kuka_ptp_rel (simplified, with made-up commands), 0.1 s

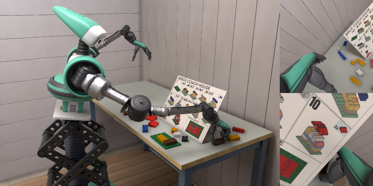R joints 66 33 -47 47 60 -50 -10, 710 -320 783, 1 -1 -100, 98 22 1, 58, tips 15 10 125, 24 84 125, 6 84 125, -10 40 64, -21 39 58. L joints 94 82 -52 122 83 -90 39, 448 312 1113, 0 0 -100, -100 -1 0, 96, tips 15 12 123, 21 -106 124, 4 -106 125, -13 -107 122, -28 -104 102. Torso joints 218. Base. Camera 49 -1446 1426, 20 93 -30, 98 -22 -1

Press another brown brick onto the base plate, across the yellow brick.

R: PTP_REL {A1 0.10, A2 0.22, A3 0.03, A4 0.45, A5 -0.07, A6 -0.35, A7 0.26}
R: GRIP(42.5)
R: SET_ring({ring_x 0.0, ring_y 0.0, ring_z -1.7})
R: SET_little({little_x 0.0, little_y 1.0, little_z -1.6})
